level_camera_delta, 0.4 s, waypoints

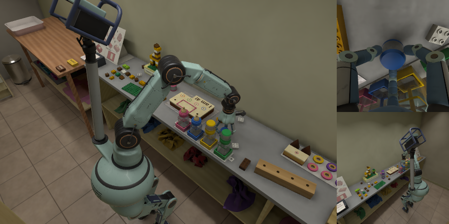R 274 954 884, 0 100 0, -38 0 -92, 46, tips 0 -31 146, 27 15 146, -28 16 146. Base. Camera 1001, -3 67 74, 100 5 0

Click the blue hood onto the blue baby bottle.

R463344502500500500485t500511497i486492495m513492496 B500500500
